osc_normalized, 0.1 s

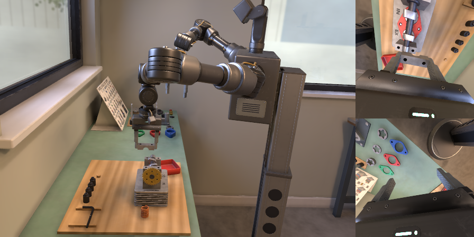R 446 -219 1146, 0 0 -100, -92 39 0, 110. L 435 337 1053, 1 0 -100, 96 27 1, 65. Base. Camera 88 1431 1533, 19 -93 -30, -97 -22 6

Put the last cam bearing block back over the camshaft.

[0.000, 0.000, 0.000, 0.000, 0.000, 0.000, -1.00, -0.029, -0.008, -0.046, 0.000, 0.000, 0.000, 0.03, 0.000, 0.000, 0.000]
